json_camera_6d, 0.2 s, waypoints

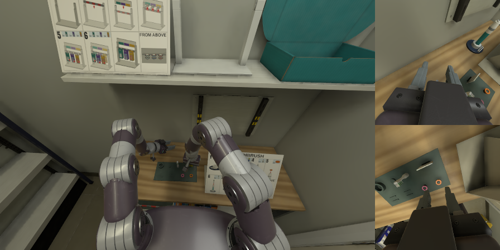R 25 271 804, 1 72 70, 97 17 -19, 37. L -119 144 913, 64 0 77, 65 53 -55, 46. Base. Camera 1739, 0 -71 -70
{"right": {"position": [0.025, 0.271, 0.804], "rotation": [0.252, -0.677, 0.692, 0.968, 0.171, -0.185], "gripper": 0.037}, "left": {"position": [-0.119, 0.144, 0.913], "rotation": [0.405, -0.851, -0.335, 0.652, 0.526, -0.547], "gripper": 0.046}, "base": [0.000, 0.000, 0.000]}

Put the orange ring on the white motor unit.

{"right": {"position": [0.024, 0.293, 0.807], "rotation": [0.220, -0.687, 0.693, 0.976, 0.155, -0.156], "gripper": 0.037}, "left": {"position": [-0.163, 0.149, 0.923], "rotation": [0.389, -0.868, -0.308, 0.709, 0.495, -0.502], "gripper": 0.046}, "base": [0.000, 0.000, 0.000]}
